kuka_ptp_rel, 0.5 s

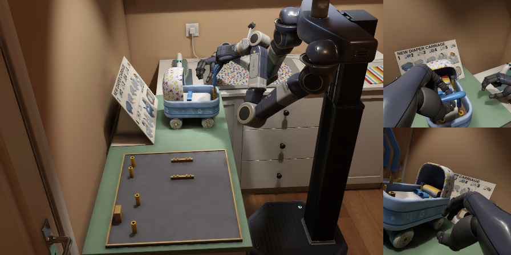R joints 70 36 -18 62 88 -102 -64, 441 -418 136, 27 63 -72, 73 35 58, 30, tips 15 24 124, 24 69 125, 7 69 125, -10 40 66, -22 39 60. L joints -31 50 -40 107 -3 -99 77, 367 -214 309, 14 -57 -81, -98 6 -20, 3, tips 15 -33 124, 16 -57 126, 7 -45 63, -11 -43 56, -22 -42 51. Torso joints 618. Base. Camera 509 1392 973, 0 -85 -53, -100 2 -3

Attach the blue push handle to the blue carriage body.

R: PTP_REL {A1 0.01, A2 0.02, A3 0.00, A4 -0.07, A5 0.00, A6 -0.01, A7 -0.05}
R: GRIP(30.3)
L: PTP_REL {A1 -0.83, A2 0.42, A3 -0.20, A4 -1.32, A5 -0.32, A6 0.55, A7 0.66}
L: GRIP(0.4)
